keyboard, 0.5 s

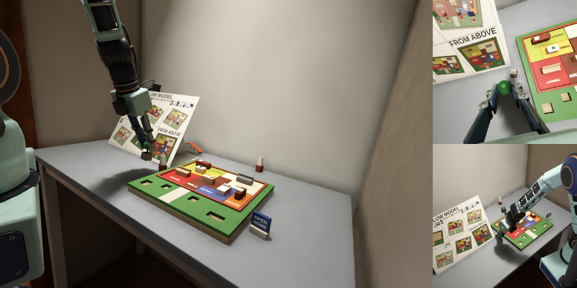R -211 179 631, 17 91 37, 85 6 -53, 30. Base. Camera 283, 2 24 97, 100 -10 0

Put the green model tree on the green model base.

> d7 r5 s26 k5 e20 j2 x30
